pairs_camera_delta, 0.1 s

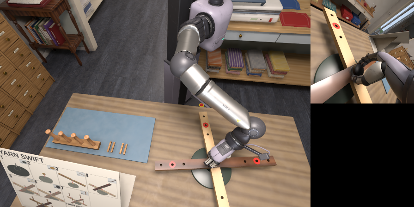R 230 221 635, 5 56 83, -89 40 -22, 40, tips 14 13 104, 20 66 105, 5 66 105, -9 34 53. Base. Camera 756, -5 -56 -83

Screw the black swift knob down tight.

position x=+3 y=-2 z=+1 rotation rx=-1.9 ry=-21.3 rz=-32.6 grip=+1 thumb thumb_x=+0 thumb_y=+0 thumb_z=+0 index index_x=+0 index_y=+0 index_z=+0 middle middle_x=+0 middle_y=+0 middle_z=+0 ring ring_x=+0 ring_y=-1 ring_z=+2 | base forward=+0 left=+0 turn_left=+0.0
